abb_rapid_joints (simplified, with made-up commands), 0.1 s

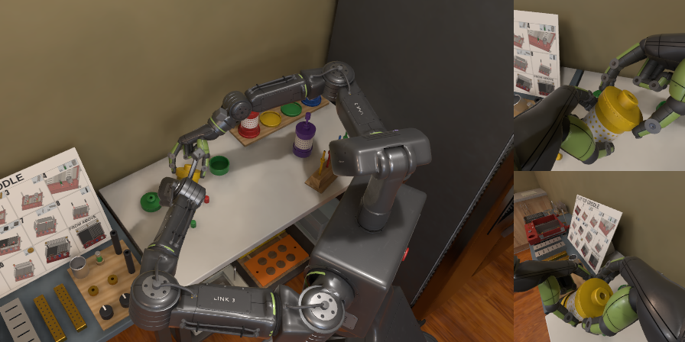R joints 103 45 -102 98 107 -34 46, 528 -47 1092, -21 63 -75, 96 28 -2, 61, tips 15 7 125, 24 83 125, 6 84 125, -10 43 56, -22 41 51. L joints 102 32 -102 106 67 -51 106, 515 -13 1045, -7 -57 -82, -98 -10 15, 51, tips 14 -14 125, 23 -80 125, 6 -81 125, -10 -43 56, -22 -41 51. Torso joints 442. Base. Camera -28 694 2148, 28 -60 -75, -88 -48 5
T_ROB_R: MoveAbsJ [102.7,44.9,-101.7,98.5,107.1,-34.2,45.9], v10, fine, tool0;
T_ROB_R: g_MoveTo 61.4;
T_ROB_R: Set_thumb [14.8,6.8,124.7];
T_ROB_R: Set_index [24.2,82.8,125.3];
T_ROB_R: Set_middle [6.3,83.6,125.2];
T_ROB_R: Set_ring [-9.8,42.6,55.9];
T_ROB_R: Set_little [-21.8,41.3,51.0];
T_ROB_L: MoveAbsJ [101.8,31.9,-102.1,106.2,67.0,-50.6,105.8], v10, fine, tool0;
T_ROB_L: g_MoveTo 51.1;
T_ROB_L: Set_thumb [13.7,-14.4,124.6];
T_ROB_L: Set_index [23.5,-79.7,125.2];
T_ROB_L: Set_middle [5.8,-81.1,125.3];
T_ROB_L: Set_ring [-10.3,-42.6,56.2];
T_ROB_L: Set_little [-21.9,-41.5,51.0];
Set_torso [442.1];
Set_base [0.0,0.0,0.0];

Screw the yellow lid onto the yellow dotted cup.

T_ROB_R: MoveAbsJ [112.9,39.6,-110.9,99.1,101.2,-41.3,76.8], v500, fine, tool0;
T_ROB_R: g_MoveTo 46.4;
T_ROB_R: Set_thumb [17.1,37.0,120.7];
T_ROB_R: Set_index [22.8,68.8,123.7];
T_ROB_R: Set_middle [5.5,68.3,122.2];
T_ROB_R: Set_ring [-9.9,42.8,55.8];
T_ROB_R: Set_little [-21.4,41.3,50.9];
T_ROB_L: MoveAbsJ [102.0,29.6,-103.2,111.7,52.1,-59.5,122.8], v300, fine, tool0;
T_ROB_L: g_MoveTo 36.6;
T_ROB_L: Set_thumb [22.4,-73.8,95.2];
T_ROB_L: Set_index [20.5,-45.7,115.2];
T_ROB_L: Set_middle [5.1,-49.8,113.9];
T_ROB_L: Set_ring [-10.4,-42.9,56.1];
T_ROB_L: Set_little [-21.4,-41.4,50.9];
Set_torso [443.1];
